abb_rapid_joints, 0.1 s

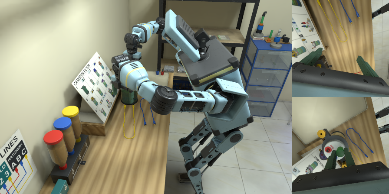R joints -25 133 62 105 -64 86 -11, 474 -258 258, 0 0 -100, -88 48 0, 25. L joints 133 22 -88 81 104 -101 -74, 542 105 281, 0 0 -100, -73 69 0, 110. Torso joints 417. Base. Camera 510 1105 977, -7 -82 -57, -100 9 0
T_ROB_R: MoveAbsJ [-25.1,132.5,62.1,105.5,-64.5,86.4,-10.8], vmax, fine, tool0;
T_ROB_R: g_MoveTo 25.3;
T_ROB_L: MoveAbsJ [132.6,22.3,-87.8,80.5,104.4,-100.9,-73.6], vmax, fine, tool0;
T_ROB_L: g_MoveTo 109.8;
Set_torso [416.7];
Set_base [0.0,0.0,0.0];

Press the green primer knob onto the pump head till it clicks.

T_ROB_R: MoveAbsJ [-25.3,133.0,62.2,105.0,-64.4,86.0,-10.8], vmax, fine, tool0;
T_ROB_R: g_MoveTo 12.9;
Set_base [0.0,-0.2,0.0];
